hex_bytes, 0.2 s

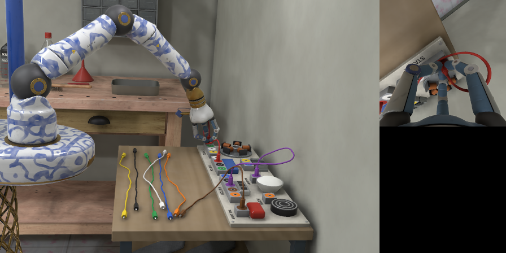R 102 515 1669, 32 92 21, 74 -38 55, 5, tips 0 -9 143, 10 7 144, -9 5 145. Base. Camera 562, 2 27 96, 100 -6 0

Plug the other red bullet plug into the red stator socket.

7FF8087F1800800800FFF8006EF8B69328AF9336C38BB93E800800800
